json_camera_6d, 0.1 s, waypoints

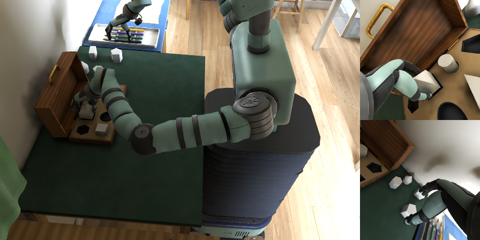R -255 -346 1279, -5 65 76, -100 -7 0, 70, tips 13 -2 104, 17 81 105, 4 80 105. L -355 -39 1146, -5 65 76, 100 9 -1, 41, tips 12 -11 104, 17 -65 105, 3 -65 105. Base. Camera 1728, 5 -65 -76
{"right": {"position": [-0.255, -0.346, 1.279], "rotation": [-0.052, 0.760, -0.648, -0.998, -0.070, -0.002], "gripper": 0.070, "thumb": [0.013, -0.002, 0.104], "index": [0.017, 0.081, 0.105], "middle": [0.004, 0.080, 0.105]}, "left": {"position": [-0.355, -0.039, 1.146], "rotation": [0.078, -0.758, 0.648, 0.996, 0.094, -0.010], "gripper": 0.041, "thumb": [0.012, -0.011, 0.104], "index": [0.017, -0.065, 0.105], "middle": [0.003, -0.065, 0.105]}, "base": [0.000, 0.000, 0.000]}

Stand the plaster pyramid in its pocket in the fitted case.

{"right": {"position": [-0.255, -0.346, 1.278], "rotation": [-0.052, 0.761, -0.647, -0.998, -0.070, -0.002], "gripper": 0.070, "thumb": [0.013, -0.001, 0.104], "index": [0.017, 0.081, 0.105], "middle": [0.004, 0.081, 0.105]}, "left": {"position": [-0.354, -0.036, 1.149], "rotation": [0.078, -0.758, 0.648, 0.996, 0.094, -0.010], "gripper": 0.027, "thumb": [0.014, -0.026, 0.102], "index": [0.017, -0.055, 0.104], "middle": [0.003, -0.060, 0.104]}, "base": [0.001, 0.000, 0.000]}
